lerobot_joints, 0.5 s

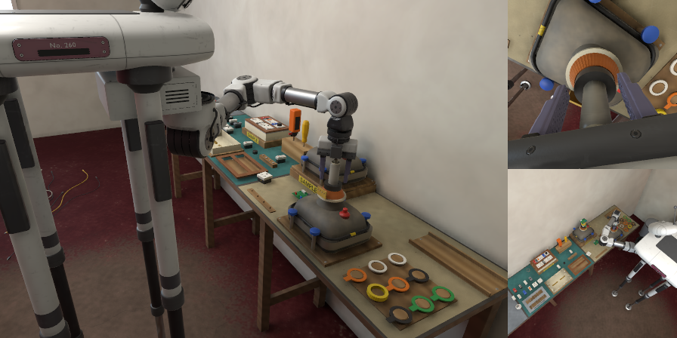R joints -46 97 84 118 80 91 62, 650 -105 982, -1 -1 -100, 71 -70 0, 61. Torso joints 661. Base. Camera -27 -864 1470, 42 80 -43, 89 -46 2
{"j1.pos": -45.8, "j2.pos": 96.9, "j3.pos": 84.1, "j4.pos": 118.2, "j5.pos": 80.2, "j6.pos": 91.3, "j7.pos": 61.8, "grip.pos": 55, "t1.pos": 660.6, "forward.pos": 0.0, "left.pos": 0.0, "turn_left.pos": 0.0}

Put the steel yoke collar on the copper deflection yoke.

{"j1.pos": -52.9, "j2.pos": 100.0, "j3.pos": 78.4, "j4.pos": 105.7, "j5.pos": 76.0, "j6.pos": 98.0, "j7.pos": 79.9, "grip.pos": 47, "t1.pos": 660.6, "forward.pos": 0.1, "left.pos": -0.1, "turn_left.pos": 0.0}
